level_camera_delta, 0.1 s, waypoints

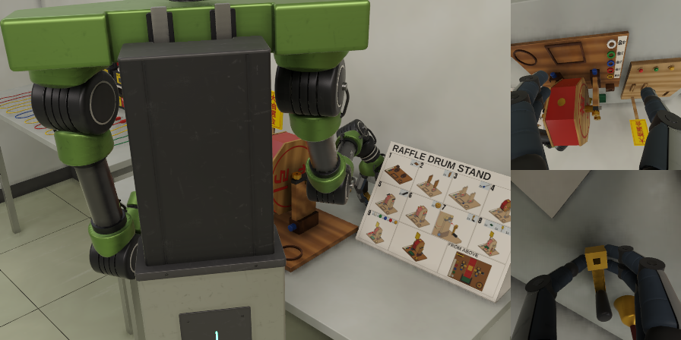R 340 869 1604, 0 100 0, -99 0 -10, 18, tips 0 -17 144, 12 18 146, -12 18 147. L -180 679 1453, 38 87 32, -55 -6 83, 124, tips 0 71 146, 12 -70 147, -12 -70 146. Base. Camera 905, -1 43 90, 100 3 0

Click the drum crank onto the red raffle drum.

R476457519517522516486t500539474i500465481m500462479 L582463515502496494499t500500500i500500500m500500501 B500500500
